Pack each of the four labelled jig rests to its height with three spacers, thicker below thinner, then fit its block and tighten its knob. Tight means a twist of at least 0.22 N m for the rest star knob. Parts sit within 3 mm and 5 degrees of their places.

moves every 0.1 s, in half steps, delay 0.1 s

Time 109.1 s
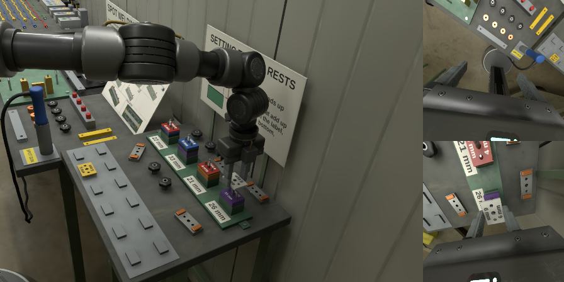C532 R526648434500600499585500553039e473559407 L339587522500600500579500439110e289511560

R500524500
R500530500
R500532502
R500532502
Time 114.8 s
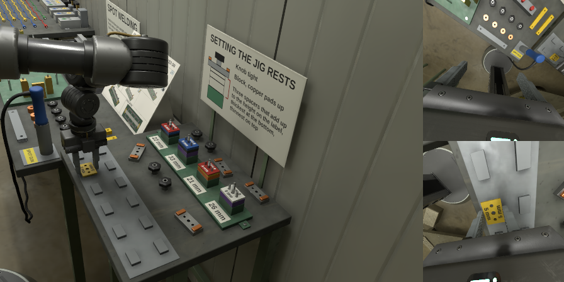C532 R424668461500600500585500553039e469571430 L339587522500600500579500439110e289511560

R546456487
R574456478
R591466476e516460409
R597476473
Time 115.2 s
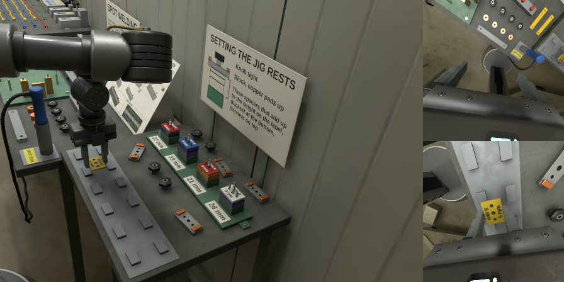C532 R436659458500600500585500553039e473563415 L338587522500600500579500439110e289511560

R599480473
R599480475
R597480475
R599480473
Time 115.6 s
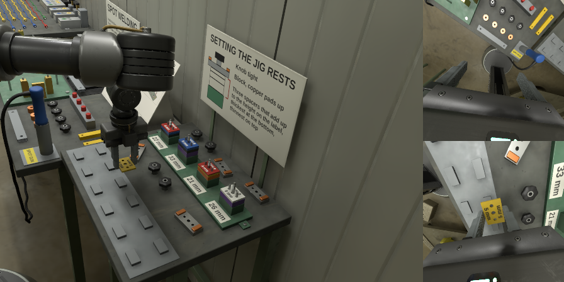C532 R460654452499600500585501553039e473560398 L339587522500600500579500439110e289511560

R599480473e495488462
R599482473e496486471
R597480475e498488479 Le500496500
R597480473e498488487
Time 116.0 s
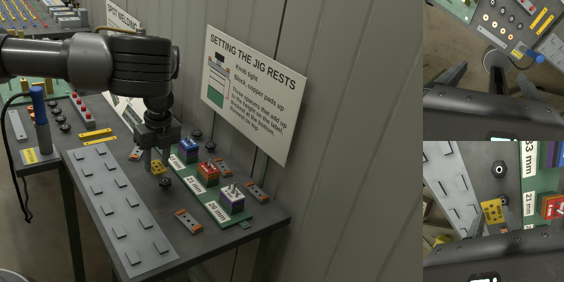C532 R480650447499600500585501553039e473557391 L339587522500600500579500439110e289511559

R599480473
R599482473
R599482475
R597482475
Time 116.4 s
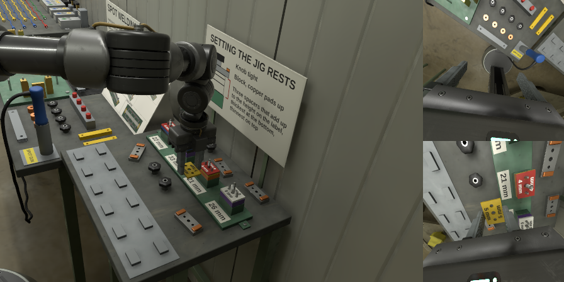C532 R502646441499600500585501553039e473555392 L339587522500600500579500439110e289511560

R597486475
R593496476
R569510483
R542518492
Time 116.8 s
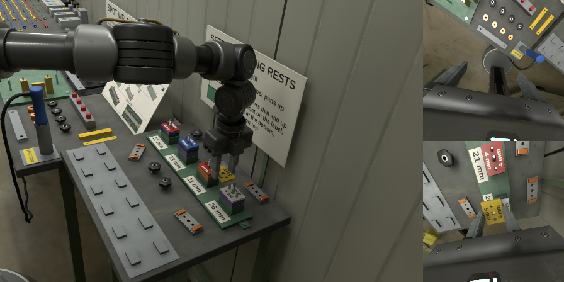C532 R522644435499600501585500553039e473557404 L339587522500600500579500439110e289511560

R519514498
hold
hold
hold
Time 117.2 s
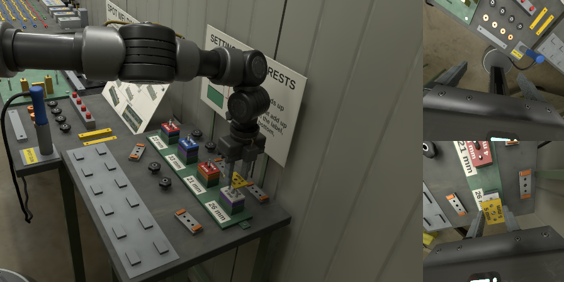C532 R526646434500600500585500553039e473559407 L339587522500600500579500439110e289511560

R498502500
R498508500
R500512500
R500514500
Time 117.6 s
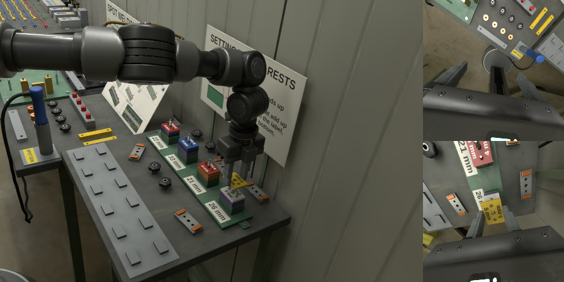C532 R526647434500600500585500553039e473560407 L339587522500600500579500439110e289511560

R498520500
R498524500
R500526500
R500526500
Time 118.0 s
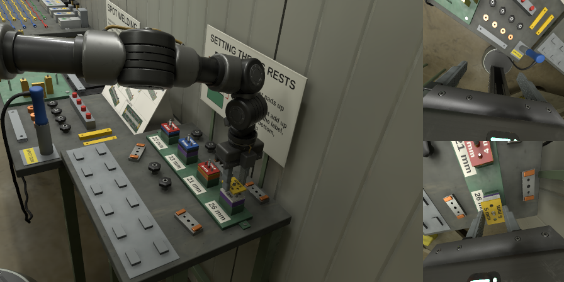C532 R525652434500600500585500553039e473563408 L339587522500600500579500439110e289511560

R500518500
R500510500
R498504500
hold
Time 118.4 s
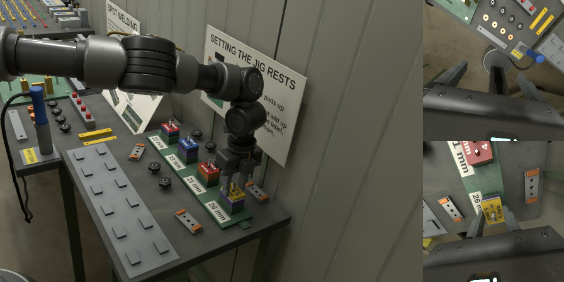C532 R526656434500600500585500553039e473565408 L339587522500600500579500439110e289511560

R500500500
hold
hold
R500500500500500500514
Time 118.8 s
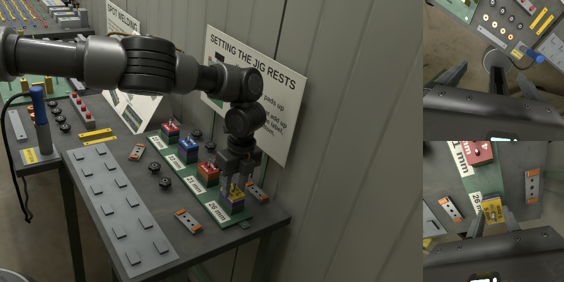C532 R526656434500600500585500553039e473565409 L339587522500600500579500439110e289511560

R500500500500500500511
hold
hold
R498496500
R498480500
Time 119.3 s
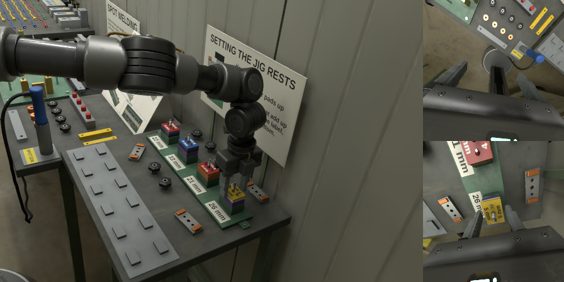C532 R526656434500600500585500553050e473565408 L339587522500600500579500439110e289511560

R500460500
R496440497500498500500
R486434491500498500492e499452465
R462462478500494500500e498462432
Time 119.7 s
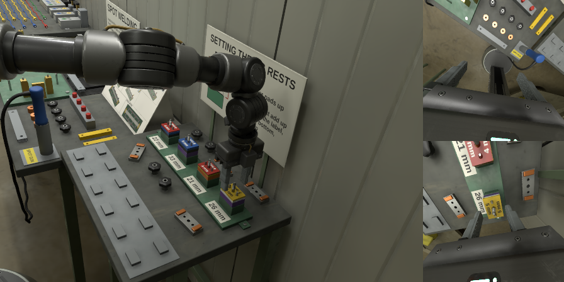C532 R525646434500600500584500554050e473557404 L339587522500600500579500439110e289511560

R438500463500492500500
R427530457500490500500
R426548454500490502500
R427558459500490502500
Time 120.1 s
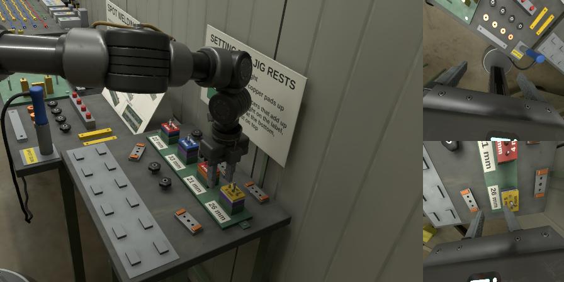C532 R511647426501600500580500559042e472557383 L339587522500600500579500439110e289511560

R434562464500490500500
R452552474502492500500
R473540484
R489522494
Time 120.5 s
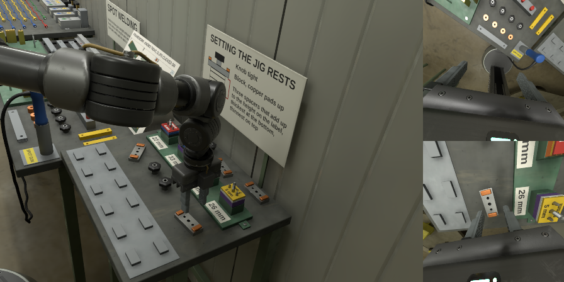C532 R499659419500600500577500564042e469562374 L338587522500600500579500439110e289511560

R498508500
hold
hold
R500522500
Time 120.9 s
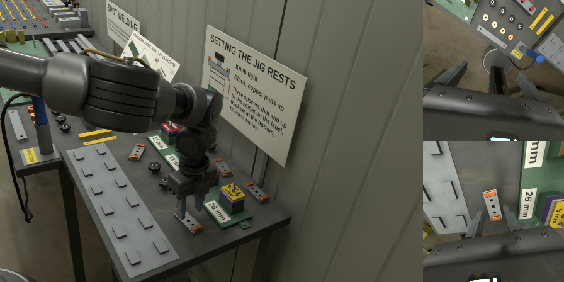C532 R499661419500600500577500564042e469563374 L339587522500600500579500439110e289511560

R500546500
R500544500
R500528500
R498514500
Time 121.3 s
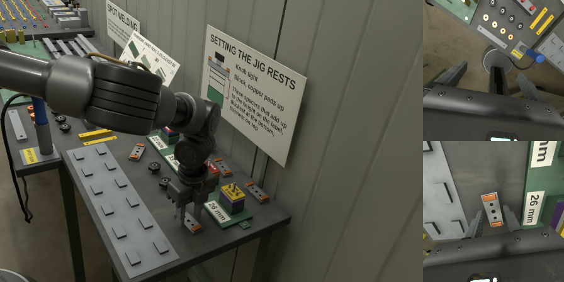C532 R499670419500600500577500564042e470566377 L339587522500600500579500439110e289511560

hold
hold
R500498500500500500478
hold
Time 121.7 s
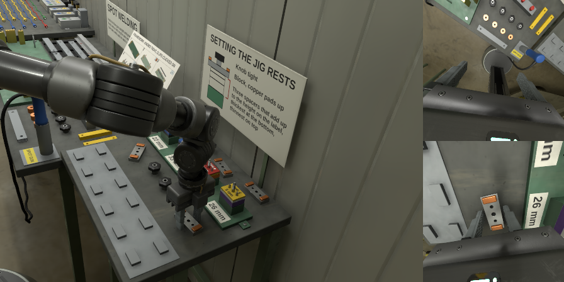C532 R498670419500600500577500564038e470566377 L338587522500600500579500439110e289511560

hold
R500500500
hold
hold
R498480508
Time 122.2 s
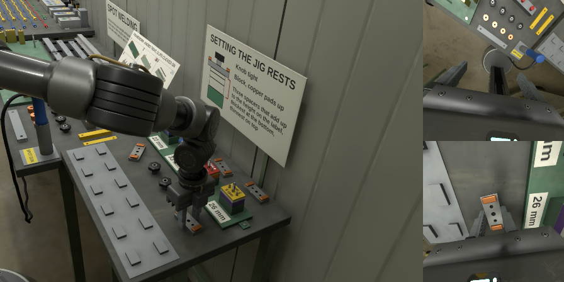C532 R498670419500600500577500564032e470566377 L339587522500600500579500439110e289511560

R496460522
R489448553500502500500
R480444580498504500500
R476450599498504500500
